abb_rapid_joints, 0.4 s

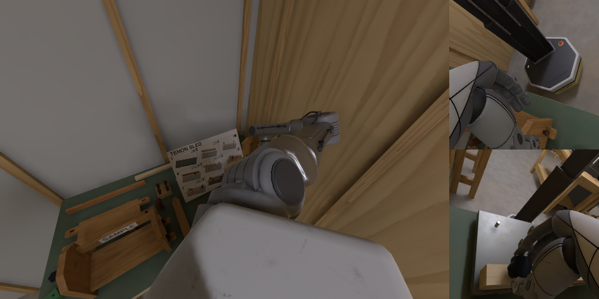R joints -54 66 20 81 106 -89 -149, -9 -709 914, 0 -1 -100, -27 96 -1, 26, tips 15 30 133, 28 72 135, 7 72 135, -11 47 60. L joints 103 44 -116 87 -41 64 44, 570 75 1139, 31 -10 -95, 94 16 29, 44, tips 14 -21 134, 25 -81 135, 7 -81 136, -11 -44 71. Torso joints 890. Base. Head -75 42. Camera 76 -84 1596, 20 -72 -67, -96 -26 0
T_ROB_R: MoveAbsJ [-53.6,66.4,20.4,81.5,106.3,-89.3,-148.6], vmax, fine, tool0;
T_ROB_R: g_MoveTo 26.3;
T_ROB_R: Set_thumb [15.2,29.6,133.5];
T_ROB_R: Set_index [27.6,72.2,135.2];
T_ROB_R: Set_middle [7.0,71.9,134.8];
T_ROB_R: Set_ring [-11.1,47.1,60.2];
T_ROB_L: MoveAbsJ [103.1,43.6,-115.8,86.6,-41.3,63.8,43.9], vmax, fine, tool0;
T_ROB_L: g_MoveTo 44.2;
T_ROB_L: Set_thumb [13.7,-20.5,133.9];
T_ROB_L: Set_index [25.4,-81.0,135.4];
T_ROB_L: Set_middle [6.5,-80.8,135.6];
T_ROB_L: Set_ring [-10.7,-43.5,71.4];
Set_torso [890.0];
Set_base [0.0,0.0,0.0];
Set_head [-74.7,41.7];

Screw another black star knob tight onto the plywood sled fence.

T_ROB_R: MoveAbsJ [-53.2,66.3,20.0,81.2,106.1,-89.2,-148.7], vmax, fine, tool0;
T_ROB_R: g_MoveTo 11.8;
T_ROB_R: Set_thumb [10.2,67.9,116.7];
T_ROB_R: Set_index [23.4,50.7,127.3];
T_ROB_R: Set_middle [6.0,53.9,126.8];
T_ROB_R: Set_ring [-10.9,46.4,60.5];
T_ROB_L: g_MoveTo 44.0;
T_ROB_L: Set_thumb [13.4,-20.7,133.9];
T_ROB_L: Set_index [25.2,-81.6,135.5];
T_ROB_L: Set_middle [6.9,-81.3,135.5];
T_ROB_L: Set_ring [-10.7,-43.5,70.6];
